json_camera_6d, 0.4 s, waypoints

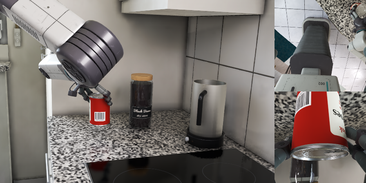R -136 31 1119, 34 65 68, -81 -16 56, 66, tips 0 -43 145, 12 41 146, -12 38 146. L -359 -464 1099, -4 98 21, 89 13 -44, 126, tips 0 75 145, 12 -74 147, -12 -74 147. Camera 405, 4 -98 -21
{"right": {"position": [-0.136, 0.031, 1.119], "rotation": [-0.474, 0.742, -0.475, -0.811, -0.156, 0.564], "gripper": 0.066, "thumb": [0.000, -0.043, 0.145], "index": [0.012, 0.041, 0.146], "middle": [-0.012, 0.038, 0.146]}, "left": {"position": [-0.359, -0.464, 1.099], "rotation": [0.459, -0.171, 0.872, 0.888, 0.134, -0.441], "gripper": 0.126, "thumb": [0.000, 0.075, 0.145], "index": [0.012, -0.074, 0.147], "middle": [-0.012, -0.074, 0.147]}}

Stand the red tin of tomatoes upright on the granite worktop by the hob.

{"right": {"position": [-0.162, 0.060, 1.012], "rotation": [-0.311, 0.756, -0.577, -0.930, -0.115, 0.350], "gripper": 0.051, "thumb": [0.000, -0.013, 0.139], "index": [0.012, 0.016, 0.142], "middle": [-0.012, 0.014, 0.141]}, "left": {"position": [-0.359, -0.464, 1.099], "rotation": [0.459, -0.172, 0.872, 0.888, 0.133, -0.441], "gripper": 0.126, "thumb": [0.000, 0.075, 0.145], "index": [0.012, -0.074, 0.147], "middle": [-0.012, -0.074, 0.147]}}
